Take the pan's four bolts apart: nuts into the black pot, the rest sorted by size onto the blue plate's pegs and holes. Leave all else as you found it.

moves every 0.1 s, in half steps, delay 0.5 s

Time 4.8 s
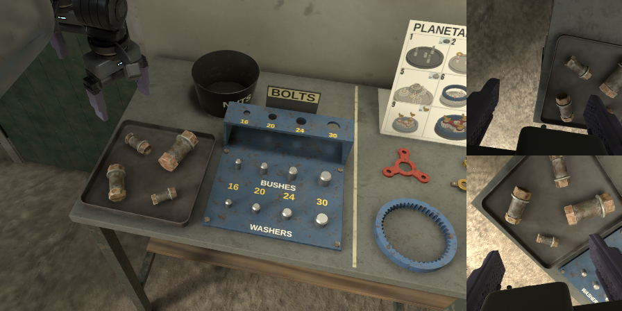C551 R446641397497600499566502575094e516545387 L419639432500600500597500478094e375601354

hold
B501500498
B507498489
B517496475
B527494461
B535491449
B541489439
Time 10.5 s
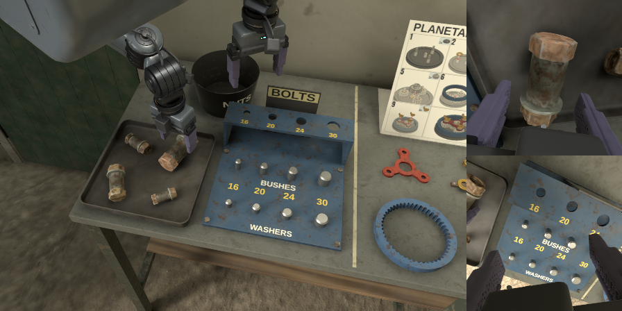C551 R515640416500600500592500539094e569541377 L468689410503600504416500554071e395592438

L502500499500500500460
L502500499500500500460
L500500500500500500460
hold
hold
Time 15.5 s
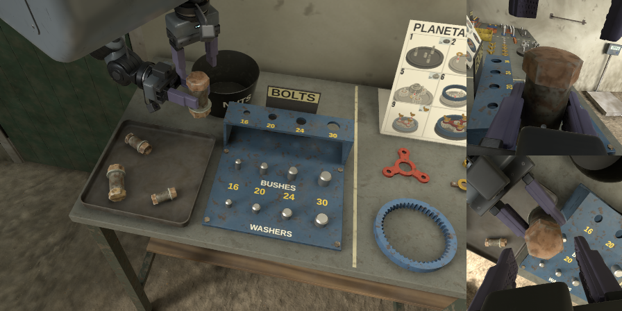C551 R483636419500600500584500554064e546540394 L486655417589501454454500411043e380588433

R502544499499500498500
R501536502
R501520502
hold
hold
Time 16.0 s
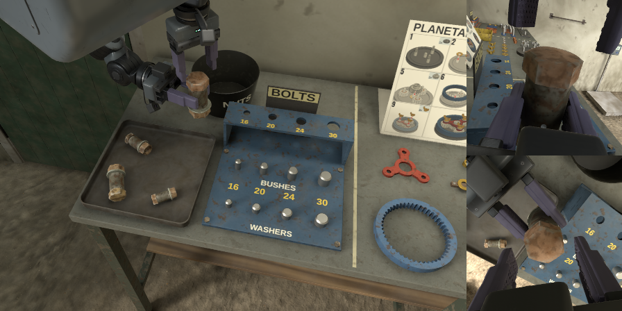C551 R483639418500600500584500554064e546541394 L485655417589501454454500411043e380588433

R500500500502500499469
hold
hold
hold
hold
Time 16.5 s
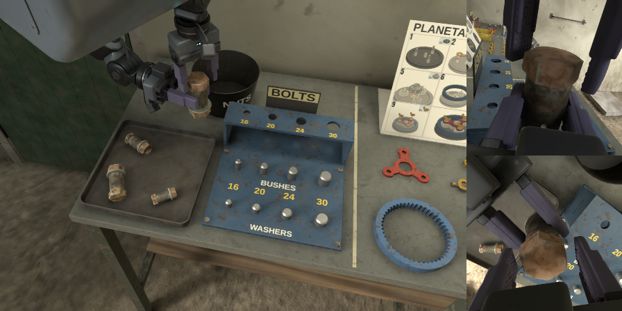C551 R483646418501600499584500554064e544546393 L485655417589501454454500411043e380588433

hold
hold
hold
L500498500499500498525
hold
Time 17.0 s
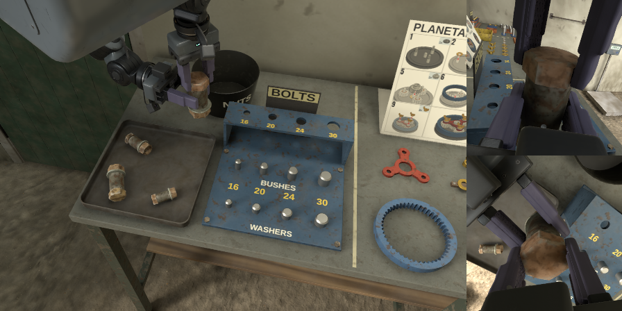C551 R483646418501600500584499554046e544546393 L485655417589501454454500411043e380588433

hold
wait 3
R499490503
hold
hold
hold
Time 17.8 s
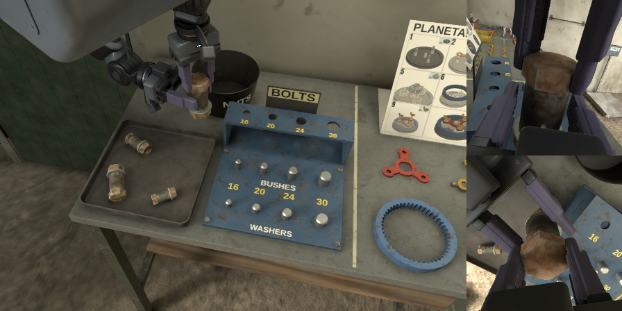C551 R483647418501600500584499554046e544546393 L486654417589500454454500411063e380588433

hold
hold
L501502502
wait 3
R501476502500520500500
R501458502501540502500
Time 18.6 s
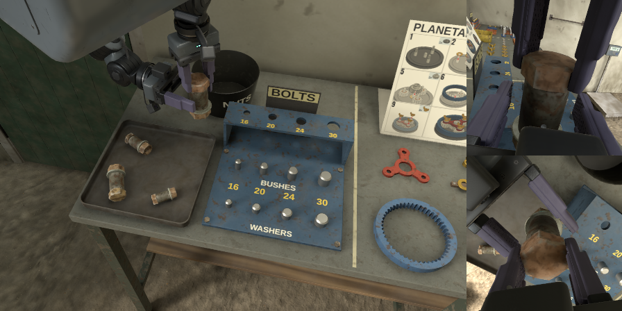C551 R483646418501600500584499554046e544546393 L485655417589500454454500411068e380588433

R501452502501548502500e513478501
R501450502500550500500e508464510
R501452502500546500500e505468509
R501458502500538500500e507470506
R501474502500522500500e504476505
Re501492502
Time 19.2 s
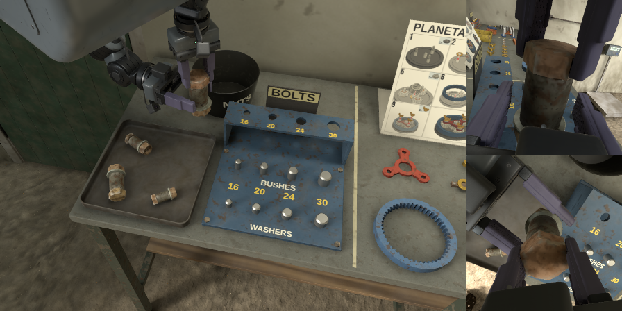C551 R483643418500600500591499541046e545546393 L485655417589500454454500411068e381588433

R500494500e502498499
Re503492501
hold
hold
hold
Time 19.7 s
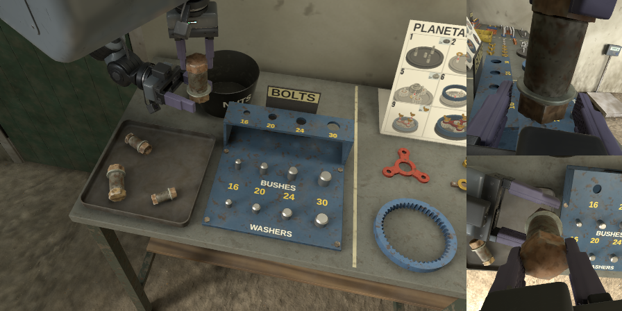C551 R483633419500600500600500505046e546539394 L485655417589500454454500411068e380588433

hold
L500500500500500500460
L500500500500500500460
L501500502500500500460
L501500502
L501500502500500500460
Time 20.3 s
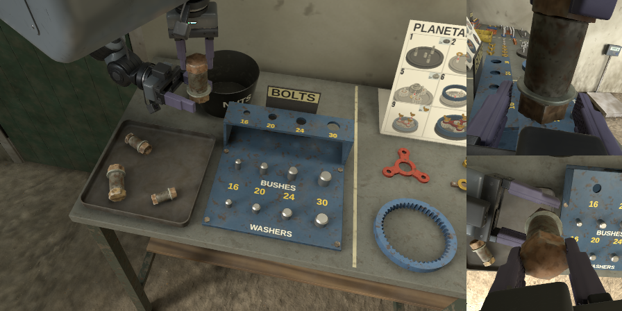C551 R483633419500600500600500505046e546538395 L485655417589500454454500411068e380588433

L500500500500500500460
L500500500500500500490
L500500500500500500490
L500500500500500500490
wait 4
R501492502502456499500
